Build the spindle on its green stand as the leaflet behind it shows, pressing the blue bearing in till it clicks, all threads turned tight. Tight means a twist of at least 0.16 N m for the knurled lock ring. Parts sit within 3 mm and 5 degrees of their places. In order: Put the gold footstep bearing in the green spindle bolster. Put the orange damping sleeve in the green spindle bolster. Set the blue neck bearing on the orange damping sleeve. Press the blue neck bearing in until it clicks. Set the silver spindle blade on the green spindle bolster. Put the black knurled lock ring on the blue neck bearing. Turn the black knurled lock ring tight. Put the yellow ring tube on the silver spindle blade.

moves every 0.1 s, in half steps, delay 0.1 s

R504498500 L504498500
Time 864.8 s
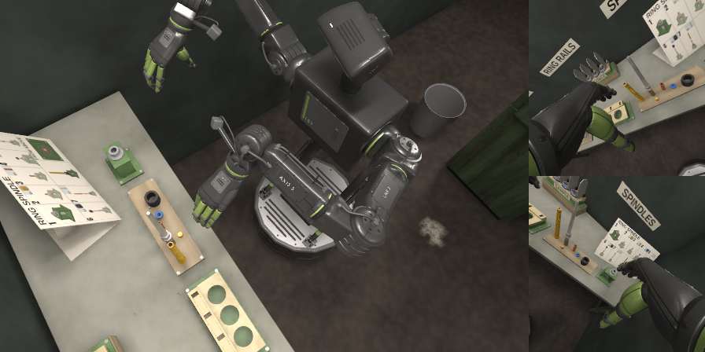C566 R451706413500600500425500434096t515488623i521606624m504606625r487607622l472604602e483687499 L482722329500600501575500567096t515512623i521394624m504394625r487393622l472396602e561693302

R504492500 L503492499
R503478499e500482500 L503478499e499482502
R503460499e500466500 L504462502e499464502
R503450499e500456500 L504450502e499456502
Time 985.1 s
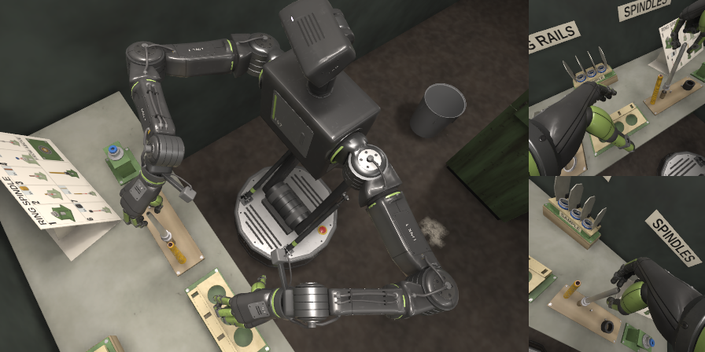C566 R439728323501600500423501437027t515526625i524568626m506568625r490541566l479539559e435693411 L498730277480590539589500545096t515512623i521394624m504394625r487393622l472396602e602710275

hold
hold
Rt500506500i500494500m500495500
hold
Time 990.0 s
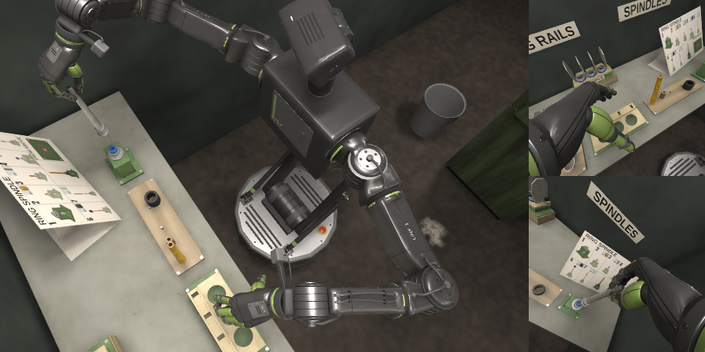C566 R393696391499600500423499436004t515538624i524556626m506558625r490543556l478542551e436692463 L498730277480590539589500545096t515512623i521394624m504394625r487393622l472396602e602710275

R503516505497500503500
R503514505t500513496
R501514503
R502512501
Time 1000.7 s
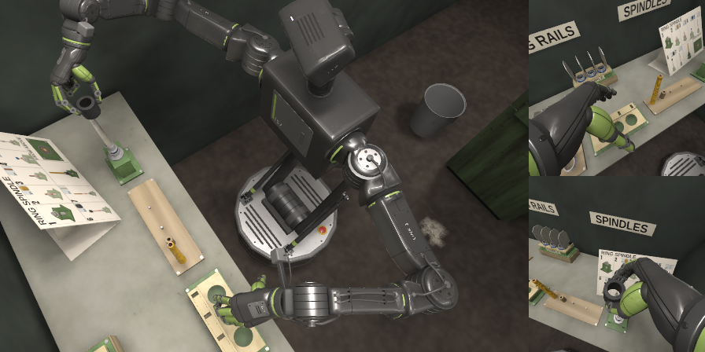C566 R397701388531585457418501443039t515518624i524572625m506573625r490542556l478541551e439701475 L498730277480590539589500545096t515512623i521394624m504394625r487393622l472396602e602710275

R478514518
R493510508500500500500
hold
hold
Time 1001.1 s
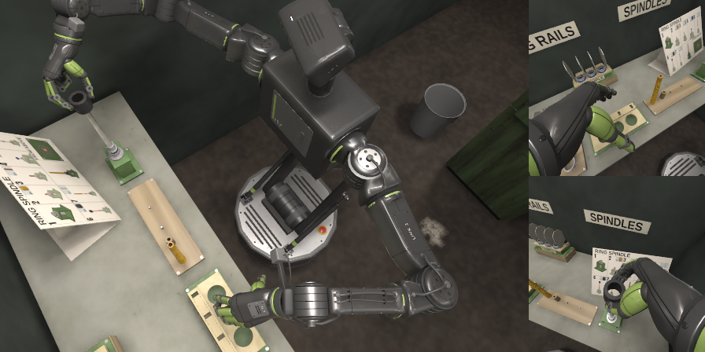C566 R392703392531585457418501443039t515518624i524572625m506573625r490542556l478541551e439702476 L498730277480590539589500545096t515512623i521394624m504394625r487393622l472396602e602710275

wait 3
R503498499
Rt503518497r500501499
hold
hold
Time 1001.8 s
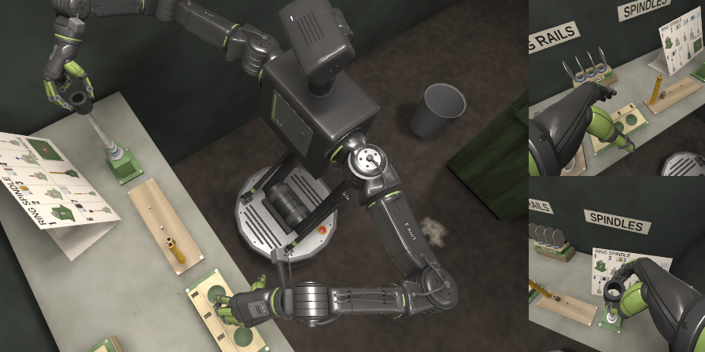C566 R392703391531585457418501443039t515518624i524572625m506573625r490542556l478541551e439702475 L498730277480590539589500545096t515512623i521394624m504394625r487393622l472396602e602710275

hold
hold
hold
R502510501501500504500
R500524500500500506500
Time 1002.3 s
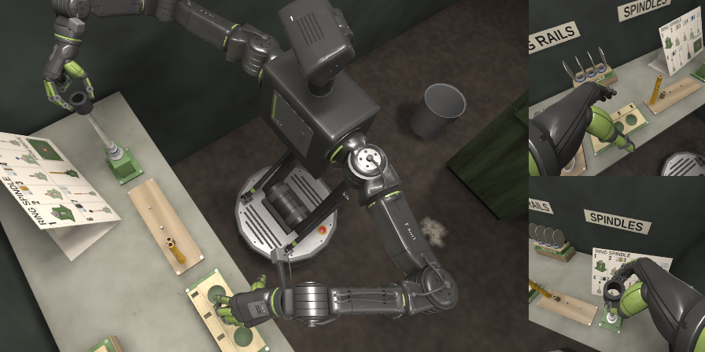C566 R392703391530585457418500443039t516518624i524572625m506572625r490543556l478541551e439702475 L498730277480590539589500545096t515512623i521394624m504394625r487393622l472396602e602710275

R499544502501498504500
R499562502501496503500
R500580500499486502500
R500592500498476499500
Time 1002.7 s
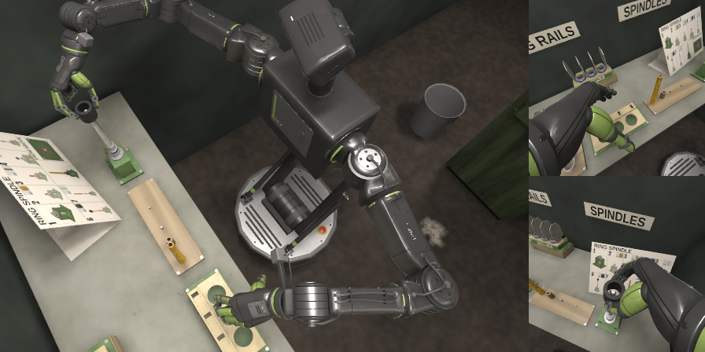C566 R392715391529586458419498441039t516518624i524572625m506572625r490543556l478541551e441705478 L498730277480590539589500545096t515512623i521394624m504394625r487393622l472396602e602710275

R500600500500472500500
R500600500500470500500e495522494
R501594498500472500500t500518496
R500584500500474500500
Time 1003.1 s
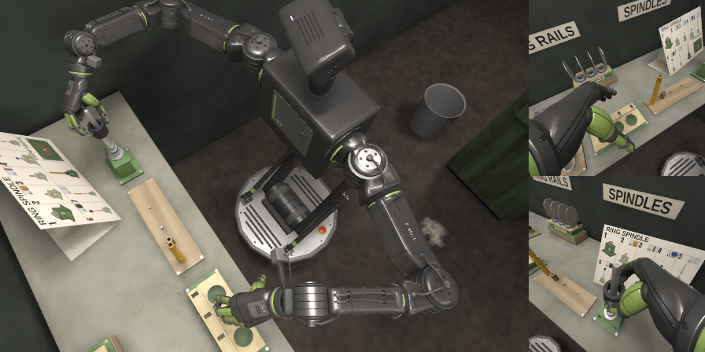C566 R392737391537586465434498425039t516518624i524572625m506572625r490543556l478541551e441711479 L498730277480590539589500545096t515512623i521394624m504394625r487393622l472396602e602710275

R502566501500482500500
R502544501499492502500
R502522501
R501504503
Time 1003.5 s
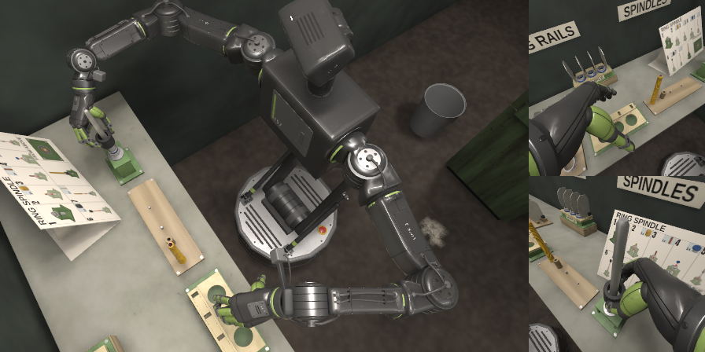C566 R391750391540586469443498418039t515518624i524572625m506573625r490543556l478541551e440716476 L498730277480590539589500545096t515512623i521394624m504394625r487393622l472396602e602710275

hold
hold
hold
R504504501
R505514504
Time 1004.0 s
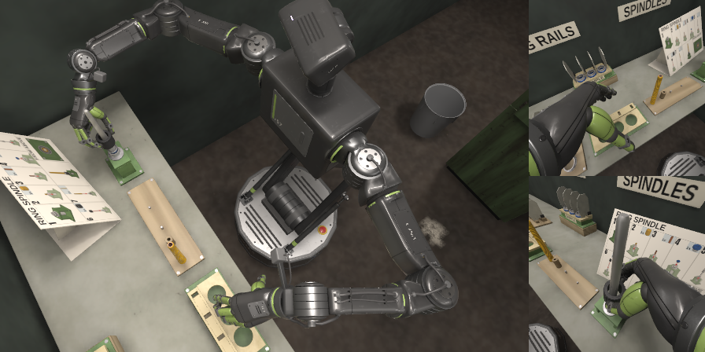C566 R391751391540586469442497418039t515518624i524572625m506573625r490543556l478541551e440716476 L498730277480590539589500545096t515512623i521394624m504394625r487393622l472396602e602710275

R503520503
R502522501
R502526501
R502526501
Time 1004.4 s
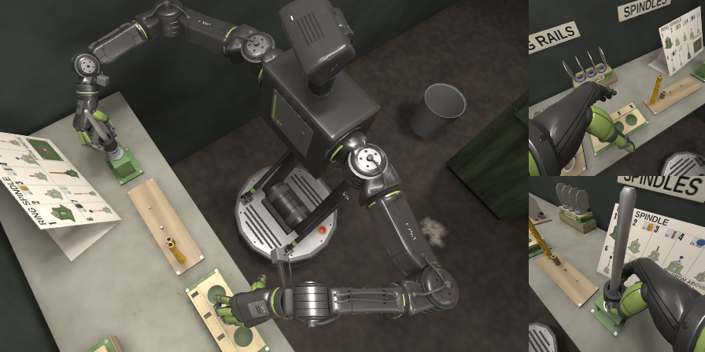C566 R391756392540586469442498418039t515518624i524572625m506573625r490543556l478541551e440717477 L498730277480590539589500545096t515512623i521394624m504394625r487393622l472396602e602710275

R501528503
R501528503
R501526503
R500522500
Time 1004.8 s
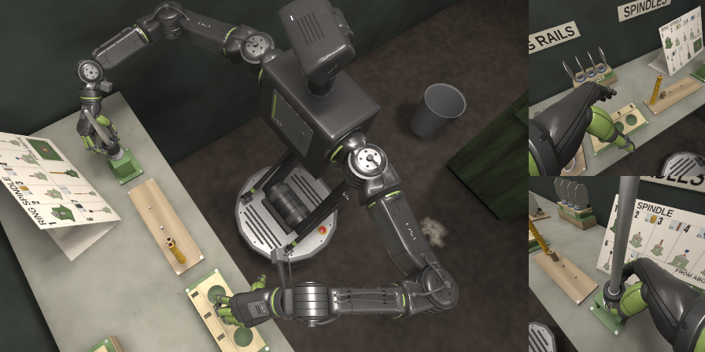C566 R391763392540586469442498418039t515518624i524572625m506573625r490543556l478541551e440719477 L498730277480590539589500545096t515512623i521394624m504394625r487393622l472396602e602710275

R501522503
R502518501t502518497
R502510501
hold
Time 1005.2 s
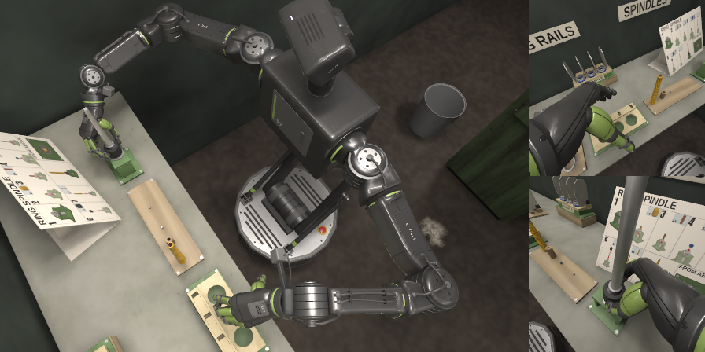C566 R391767392540586469442498418039t516518624i524572625m506572625r490543556l478541551e440721476 L498730277480590539589500545096t515512623i521394624m504394625r487393622l472396602e602710275

hold
hold
R503500503500518500500e507486517
R505500504502536501500
R505502506501546503500t501519496m499492498
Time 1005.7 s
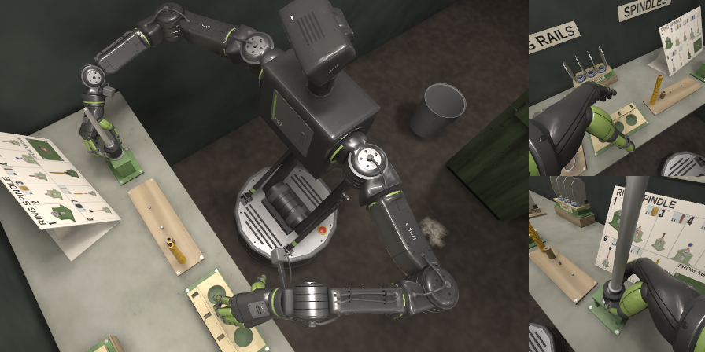C566 R391767392538586467438498421039t517518624i524572625m506572625r490543556l478541551e441720478 L498730277480590539589500545096t515512623i521394624m504394625r487393622l472396602e602710275

R506502506500550500500
R507502504500552500500
R507502504500552500500
R507502504500550500500
